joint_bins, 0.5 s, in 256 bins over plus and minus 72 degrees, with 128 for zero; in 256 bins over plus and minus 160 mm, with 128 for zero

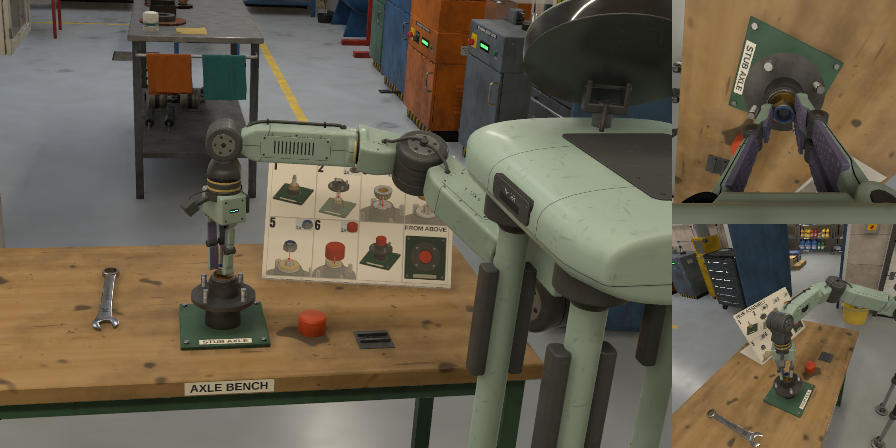R joints -19 111 -99 64 113 -92 151, 611 498 139, 0 0 -100, 93 37 0, 24. Torso joints 620. Base. Camera -1010 632 864, 91 -20 -37, -19 -98 5

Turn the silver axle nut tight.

129 125 134 128 123 125 70 69 127 128 128 128
